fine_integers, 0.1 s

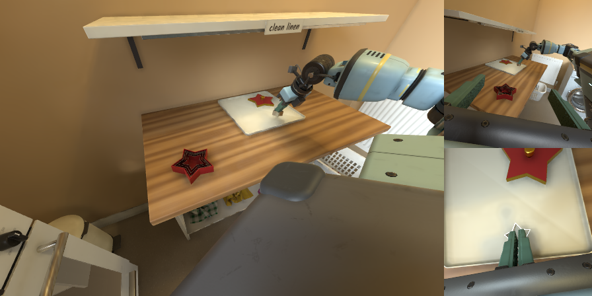R 421 -651 61, 45 -14 -88, -31 -95 -1, 4. L 425 81 245, 4 -100 -7, -100 -4 -7, 110. Camera 191 -59 393, 50 -51 -70, -72 -70 0
42103,-65140,6128,29475,-4790,7357,384,42523,8084,24521,12589,-12927,12528,11000

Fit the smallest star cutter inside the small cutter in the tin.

43159,-60731,7840,29547,-4554,7356,900,42525,8131,24475,12590,-12919,12526,11000
